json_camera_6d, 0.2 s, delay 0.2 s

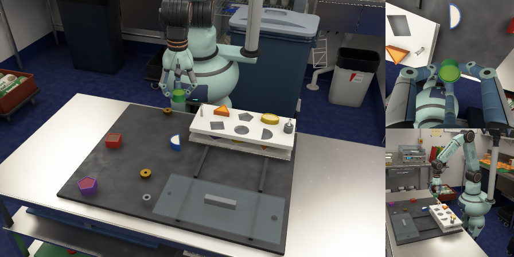R -45 -115 1080, -1 79 61, -89 -29 35, 39, tips 0 -28 146, 24 14 146, -24 14 146. Base. Camera 711, 0 -79 -61
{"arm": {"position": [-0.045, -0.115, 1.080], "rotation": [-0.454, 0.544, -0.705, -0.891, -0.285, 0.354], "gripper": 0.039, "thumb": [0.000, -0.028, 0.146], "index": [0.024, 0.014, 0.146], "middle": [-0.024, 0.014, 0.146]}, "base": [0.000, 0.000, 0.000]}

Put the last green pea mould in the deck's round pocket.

{"arm": {"position": [0.061, -0.096, 1.024], "rotation": [-0.446, 0.552, -0.704, -0.895, -0.273, 0.354], "gripper": 0.025, "thumb": [0.000, -0.018, 0.142], "index": [0.012, 0.005, 0.141], "middle": [-0.011, 0.007, 0.141]}, "base": [0.000, 0.000, 0.000]}
